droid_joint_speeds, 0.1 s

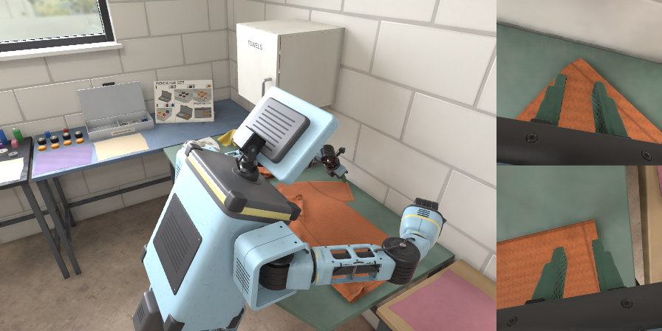R joints 116 28 -91 56 -95 81 29, 683 -269 42, 10 -1 -99, 0 -100 1, 30. L joints 109 22 -82 50 -119 57 34, 789 232 43, 57 0 -82, 0 -100 0, 30. Torso joints 364. Base. Camera -259 -724 950, 40 75 -52, 88 -48 -1

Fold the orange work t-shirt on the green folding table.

[-0.05, -0.09, 0.00, -0.18, -0.01, -0.05, -0.09, 0.73, -0.02, -0.17, 0.02, -0.34, 0.06, -0.10, -0.17, 0.73, 0.000, 0.000, 0.000, 0.00]
